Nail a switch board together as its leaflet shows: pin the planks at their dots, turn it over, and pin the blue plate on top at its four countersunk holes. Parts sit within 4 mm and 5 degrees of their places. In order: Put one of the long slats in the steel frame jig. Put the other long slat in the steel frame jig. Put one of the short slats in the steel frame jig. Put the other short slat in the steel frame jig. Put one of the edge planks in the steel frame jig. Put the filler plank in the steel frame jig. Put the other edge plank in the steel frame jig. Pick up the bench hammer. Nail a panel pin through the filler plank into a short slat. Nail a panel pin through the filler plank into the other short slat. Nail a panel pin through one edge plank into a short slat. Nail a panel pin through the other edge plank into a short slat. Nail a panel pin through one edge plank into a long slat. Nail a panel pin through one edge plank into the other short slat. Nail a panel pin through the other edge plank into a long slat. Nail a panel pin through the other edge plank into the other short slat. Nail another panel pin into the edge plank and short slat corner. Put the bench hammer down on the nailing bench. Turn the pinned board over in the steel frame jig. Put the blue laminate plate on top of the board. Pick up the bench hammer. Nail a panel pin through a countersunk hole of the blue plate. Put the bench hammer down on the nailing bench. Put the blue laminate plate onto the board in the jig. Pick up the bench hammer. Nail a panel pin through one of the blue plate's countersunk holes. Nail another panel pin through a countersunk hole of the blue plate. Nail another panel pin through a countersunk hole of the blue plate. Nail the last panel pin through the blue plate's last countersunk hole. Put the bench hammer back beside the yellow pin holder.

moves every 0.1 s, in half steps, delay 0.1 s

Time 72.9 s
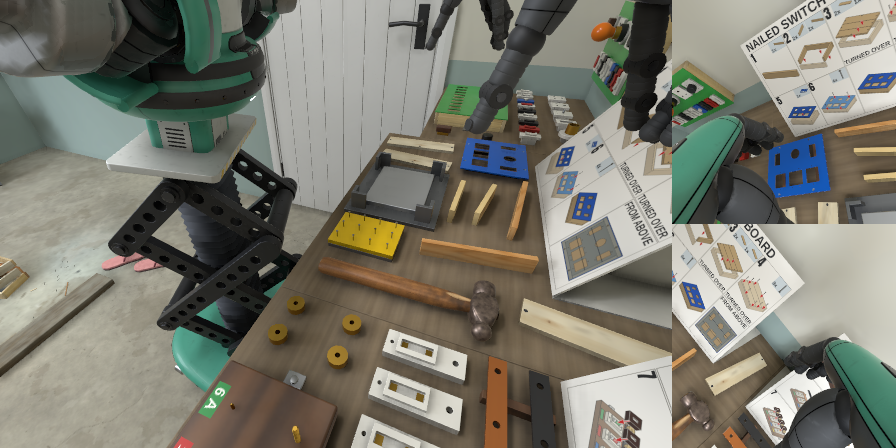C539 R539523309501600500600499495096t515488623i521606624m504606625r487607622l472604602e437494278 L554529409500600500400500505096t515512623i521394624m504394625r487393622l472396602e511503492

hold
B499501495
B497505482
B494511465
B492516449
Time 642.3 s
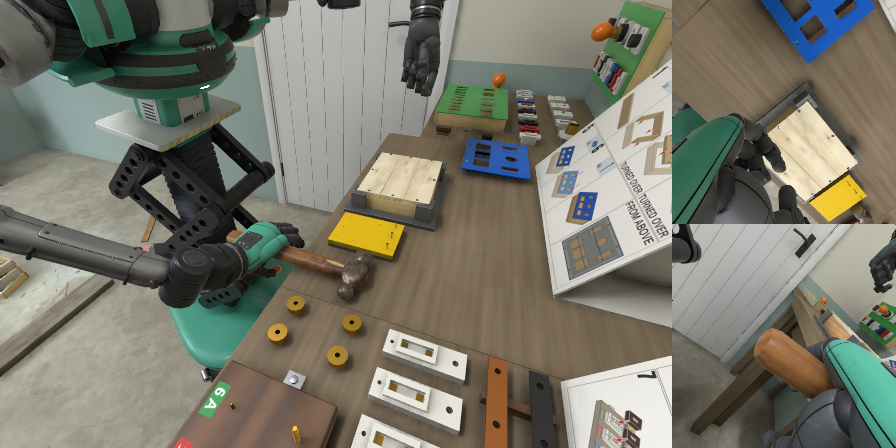C539 R468611362527589537540455579048t512517623i521580625m504580625r488581621l472583609e380532321 L540549419469544416474411463006t518468606i518438608m507456574r490459566l478461560e504512523

R483454475479488519500t502497501
R483446475474490519500
R485446478470494519500t502499500
R490448483469496517500
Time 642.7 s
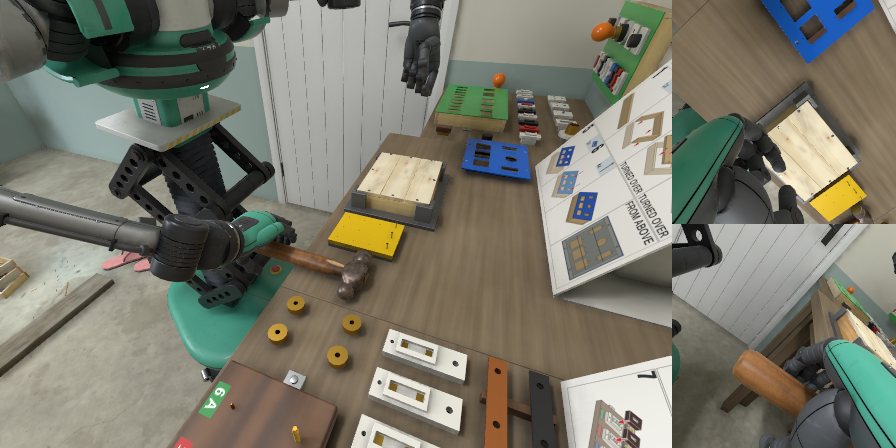C539 R464602357513596524539473588051t514514624i521580625m504580625r488581621l472583609e378525320 L540549419469544416474411463006t518468606i518438608m507456574r490459566l478461560e504512523

R497456488470500513500
R499464493475500511500
R499478497486500507500
R500490500494500504500 L500500500
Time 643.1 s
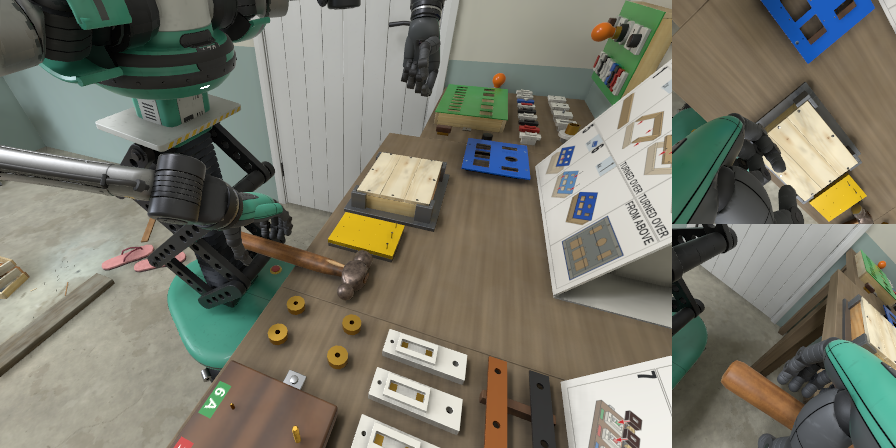C539 R462594354503600506540494591051t515513624i521580625m504580625r488581621l472583609e376521320 L540549419469544416474411463006t518468606i518438608m507456574r490459566l478461560e504512523

R500498500
hold
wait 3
R502502501
hold
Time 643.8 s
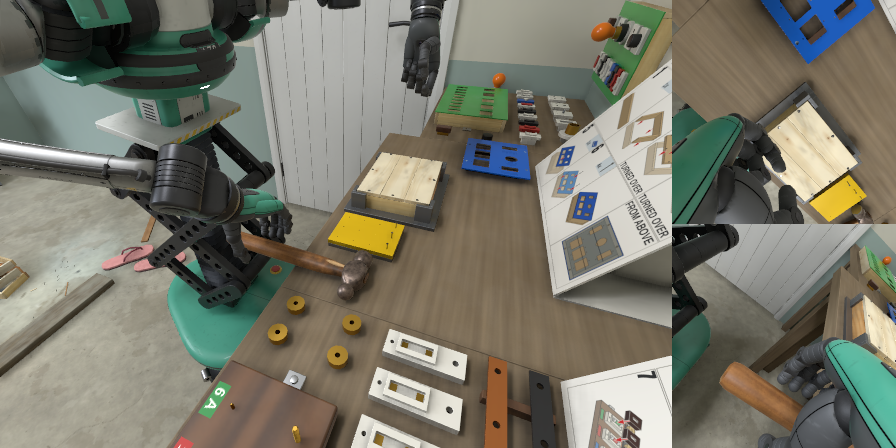C539 R462593354502600504541495591051t515513624i521580625m504580625r488581621l472583609e376520320 L540549419469544416474411463006t518468606i518438608m507456574r490459566l478461560e504512523

hold
hold
hold
L497498497497498501500
L494494489494496504500
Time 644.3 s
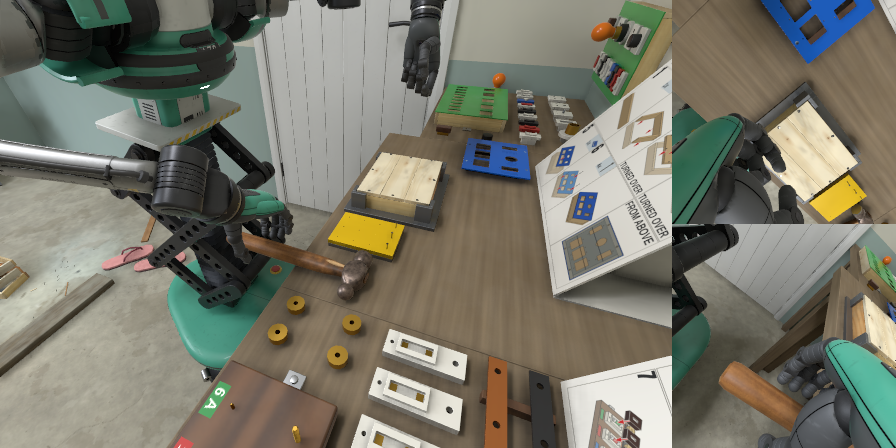C539 R462594354502600504541495591051t515513624i521580625m504580625r488581621l472583609e376521320 L540549419469544416474411463006t518468606i518438608m507456574r490459566l478461560e504512523

L491488476488494508500
L485482465482492512500
L480476456475488517500e500504500
L477470448471484522500e501502498
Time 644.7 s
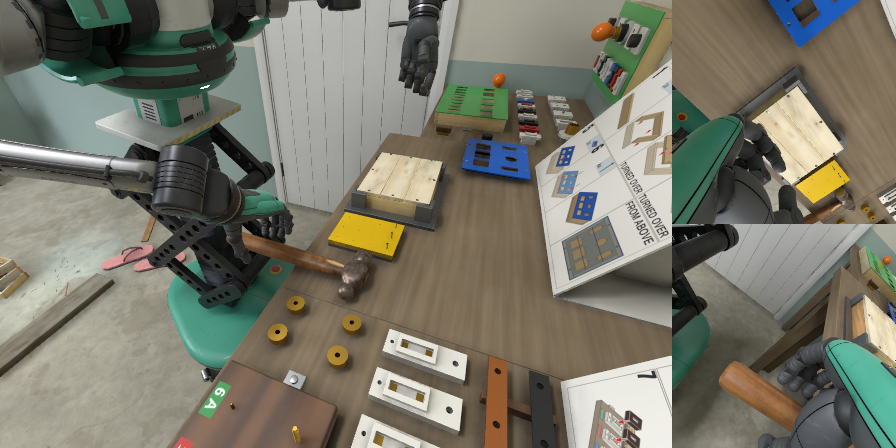C539 R462594354502600504541495591051t515513624i521580625m504580625r488581621l472583609e376521320 L538546413471534410482406470006t518468606i518438608m507456574r490459566l478461560e504514522

L473460442466480529500e501502498
L473454438462476536500e502506496
R499500502 L474446439459472543500e502508496
L476438439457470549500e502510496
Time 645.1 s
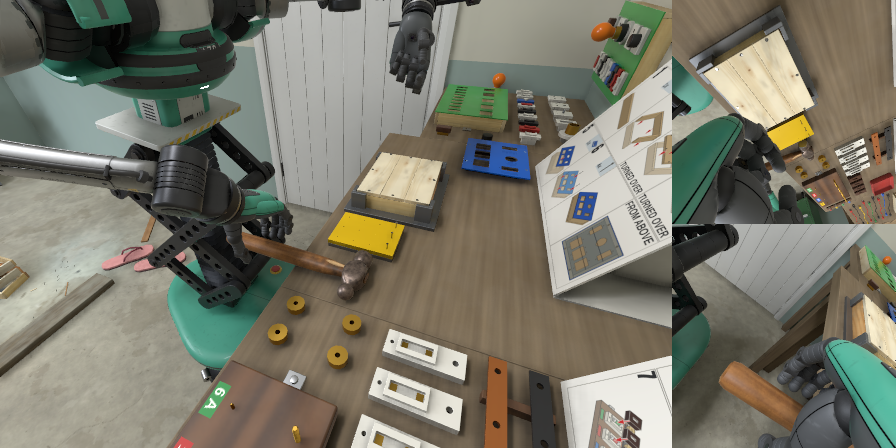C539 R462594354502600504541495591051t515513624i521580625m504580625r488581621l472583609e376521320 L533537401482506402506400493006t518468606i518438608m507456574r490459566l478461560e504514521

L482432442455466557500e502510496
L490432448456464566500e502510495
L500434456456460577500e502512496
L511440465457458584500e502514496
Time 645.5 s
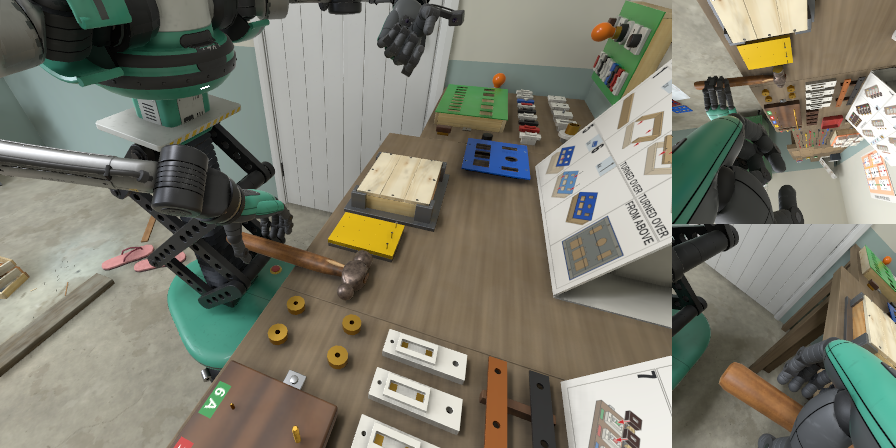C539 R462594354502600504541495591051t515513624i521580625m504580625r488581621l472583609e376521320 L531523389510475404543414527006t518468606i518438608m507456574r490459566l478461560e505515520

L522452475458456591500e501514498
L531468485460454596500
L537490494464452602500
R500500500 L540514504469450606500
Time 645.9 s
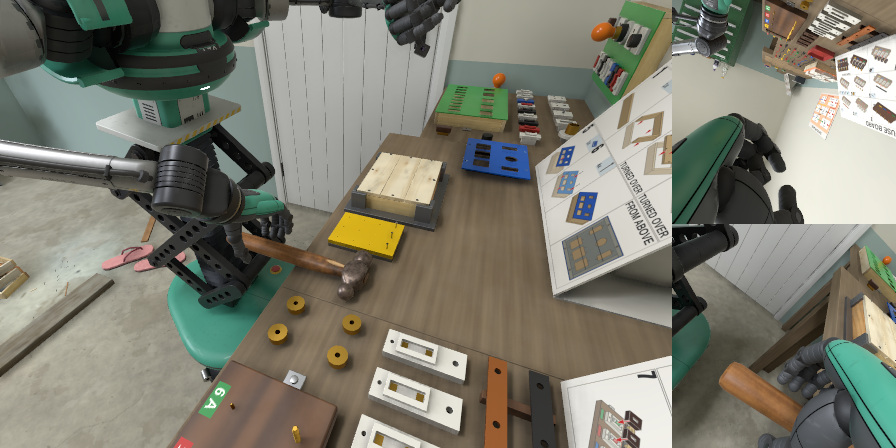C539 R462594354502600504541495591051t515513624i521580625m504580625r488581621l472583609e376521320 L538514385557473423569464563006t518468606i518438608m507456574r490459566l478461560e505517519

L540538513473448612500
L536560522474446620500
L534570528468442632500
L532568531459440644500
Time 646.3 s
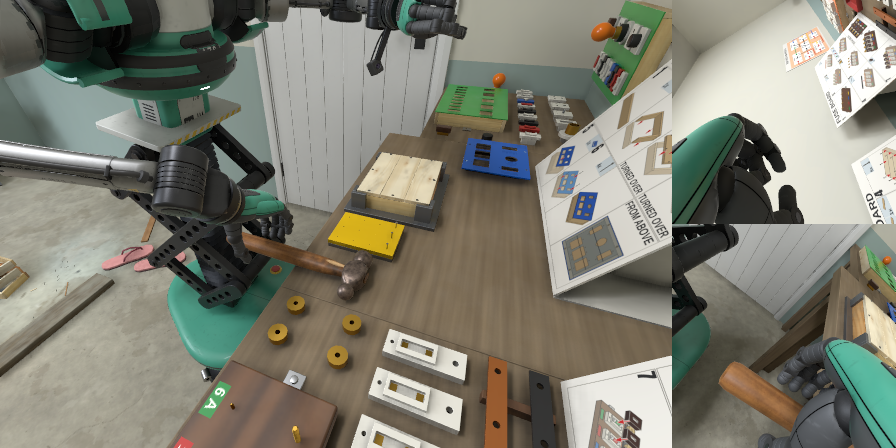C539 R462594354502600504541495591051t515513624i521580625m504580625r488581621l472583609e376521320 L547524389585521451543527586006t518468606i518438608m507456574r490459566l478461560e506520518

L528554530449442648500
L525536528442442643500
L516524522441442636500
L508518521443442630500
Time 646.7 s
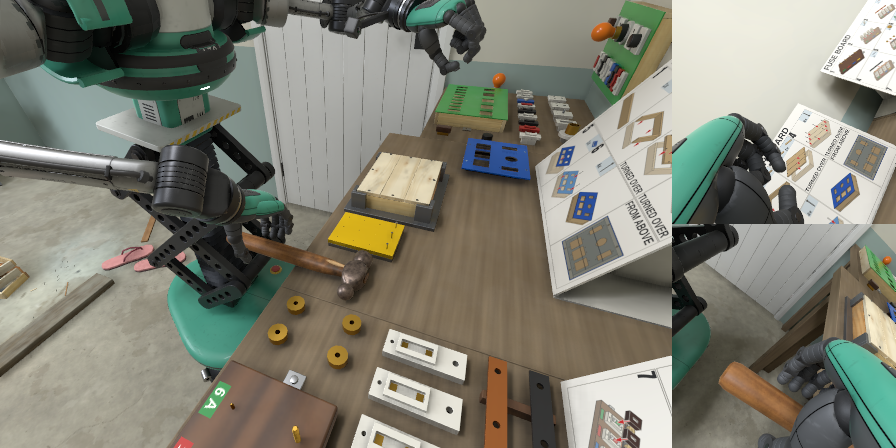C539 R463594354502600504541495591051t515513624i521580625m504580625r488581621l472583609e376521320 L551536395547579461458559569006t518468606i518438608m507456574r490459566l478461560e506527515

L500514520447444627500
L496512520451446623500
L489512519458448617500
L488510523465450609500
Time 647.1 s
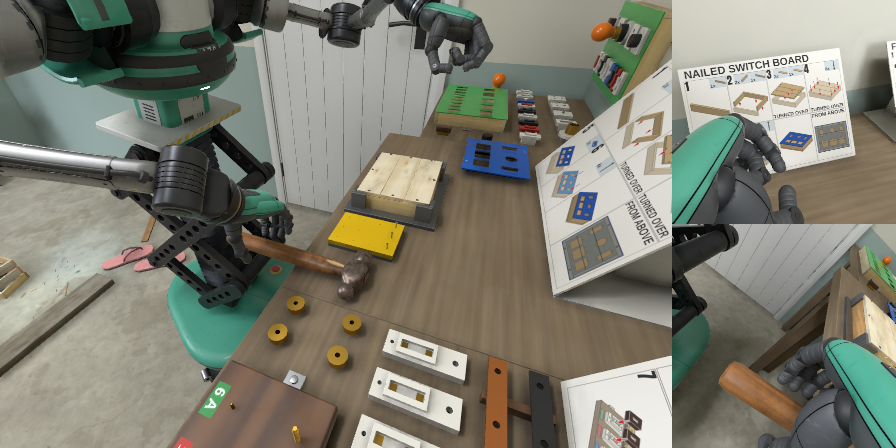C539 R462594354502600504541495591051t515513624i521580625m504580625r488581621l472583609e376521320 L549540399493578438404511525006t518468606i518438608m507456574r490459566l478461560e505533512

L485510529475452603500e492528492
L486514533483454595500
L485520535493458586500
L487524540501462577500
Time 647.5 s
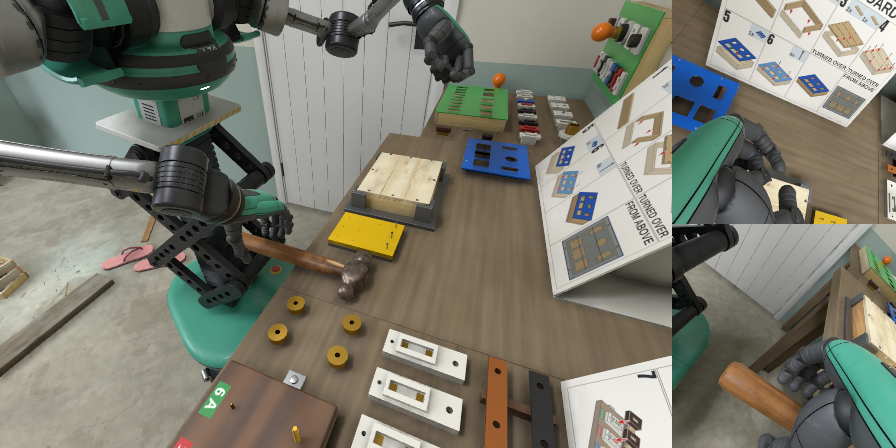C539 R462594354502600504541495591051t515513624i521580625m504580625r488581621l472583609e376521320 L545541404471552420416446496006t518468606i518438608m507456574r490459566l478461560e503539511

L487526545510466568500e496510498
L487526545514472558500e496508498
L487522540516476548500e499504497
L488518536515480540500
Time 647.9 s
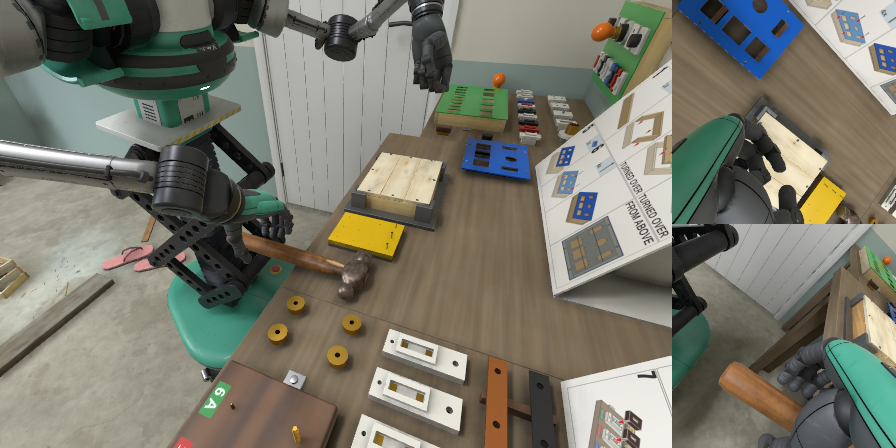C539 R463594354502600504541495591051t515513624i521580625m504580625r488581621l472583609e376521320 L542546412468542415452416476006t518468606i518438608m507456574r490459566l478461560e502541511

L491516531513484530500
L494512524510488522500
L495508515507492514500
hold
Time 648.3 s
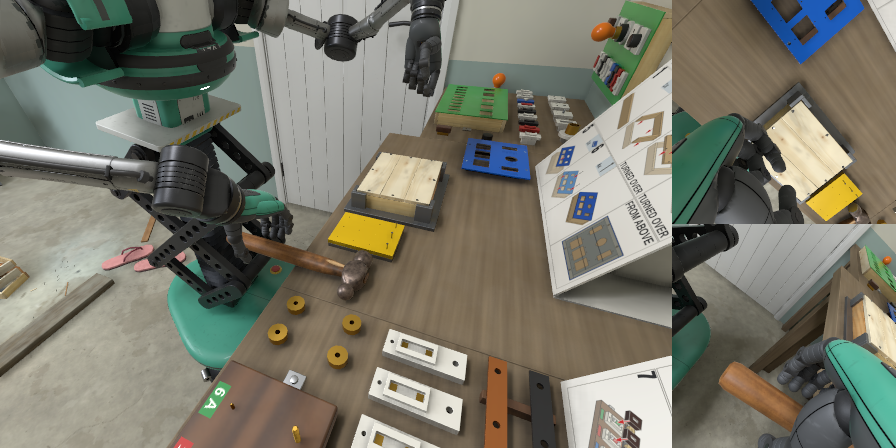C539 R462594354502600504541495591051t515513624i521580625m504580625r488581621l472583609e376521320 L541549418470543415473411464006t518468606i518438608m507456574r490459566l478461560e502541512

L499500502504500502500
hold
hold
R499470502
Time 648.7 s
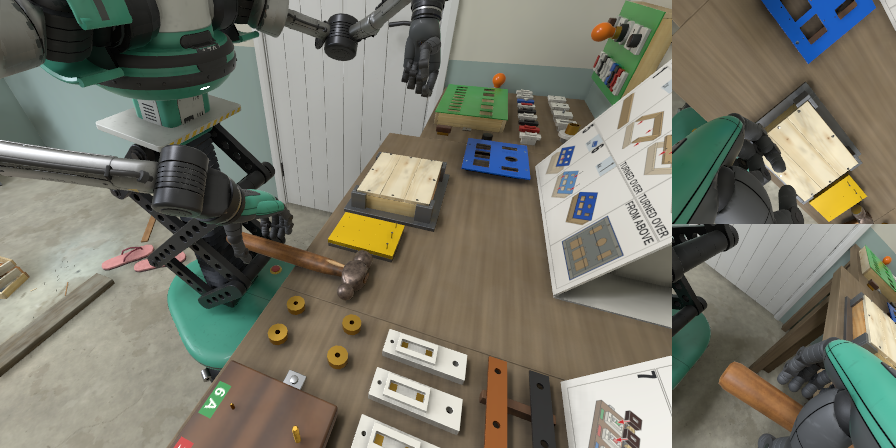C539 R462594354502600504541495591051t515513624i521580625m504580625r488581621l472583609e376521320 L541549419469544416475411462006t518468606i518438608m507456574r490459566l478461560e502540512

R499440502
R504410502500506500500 L499498502
R510404502502514501500
R522426505502526501500
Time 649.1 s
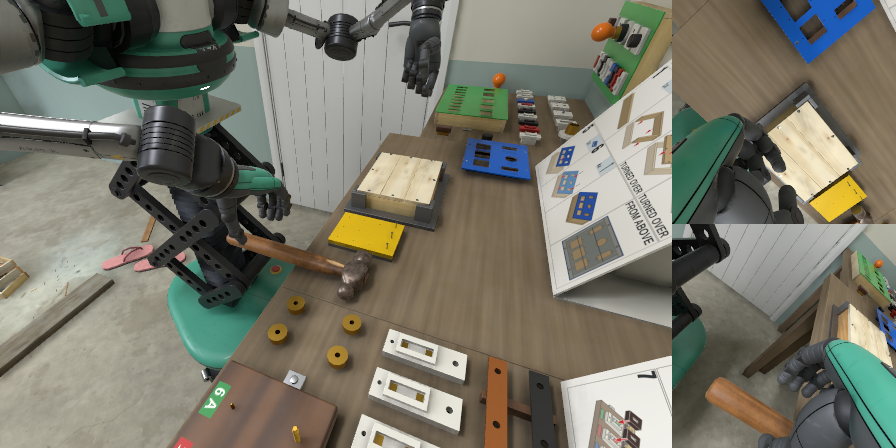C539 R463581354503600504543495590051t515513624i521580625m504580625r488581621l472583609e374518320 L541549419469544416475411462006t518468606i518438608m507456574r490459566l478461560e502540512

R531458505501534503500
R536480503499540502500
R538488503499540502500
R538490503500540500500
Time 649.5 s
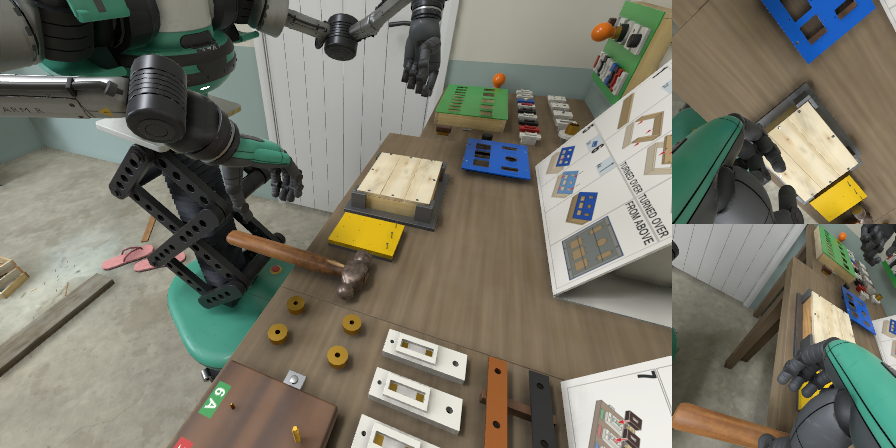C539 R469572355502600504563495577051t515513624i521580625m504580625r488581621l472583609e373516320 L541549419469544416475411462006t518468606i518438608m507456574r490459566l478461560e502540512

R537488505500540500500
R535488504499540502500
R536490503499540502500
R538490503498542499500
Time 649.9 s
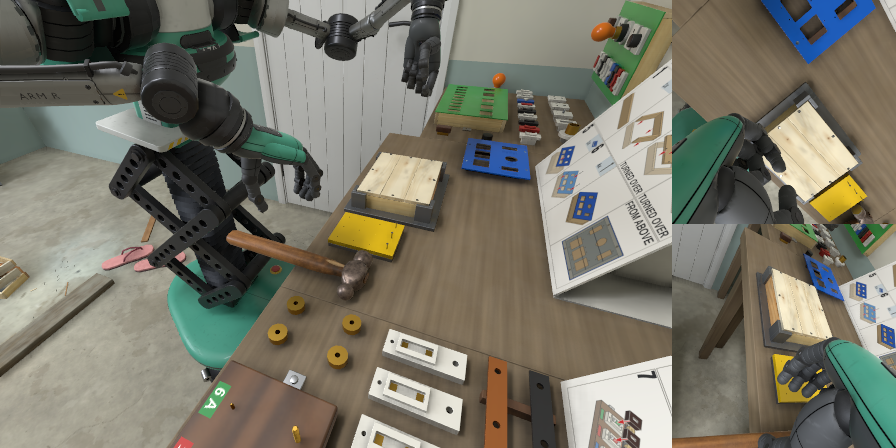C539 R476570356502600504582496557051t515513624i521580625m504580625r488581621l472583609e375517320 L540549419469544416475411462006t518468606i518438608m507456574r490459566l478461560e502540512

R536488503498542499500
R535488504499540502500
R535490504499540502500
R538490503499540502500e539510495
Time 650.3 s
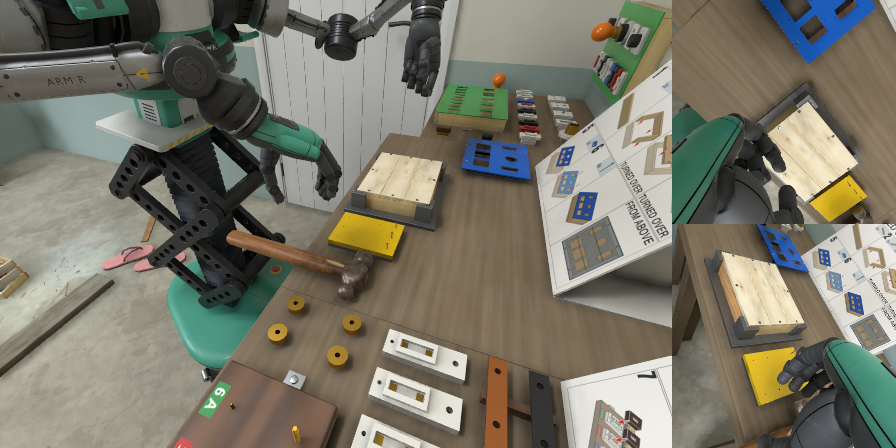C539 R484568356502600503595497531051t515513624i521580625m504580625r488581621l472583609e380519319 L540549419469544416475411462006t518468606i518438608m507456574r490459566l478461560e502540512

R538488503497540501500
R536488503497542501500
R535490504500542500500
R538488503500540500500
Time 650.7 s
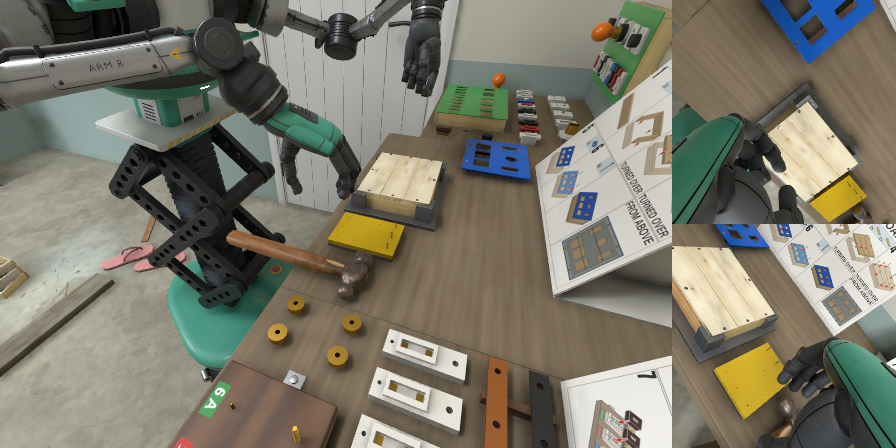C539 R491566357501600501600499503051t515513624i521580625m504580625r488581621l472583609e388522318 L541549419469544416475411462006t518468606i518438608m507456574r490459566l478461560e502540512

R538490503499540502500
R535490504499540502500
R535490504499540502500
R533488505503540503500
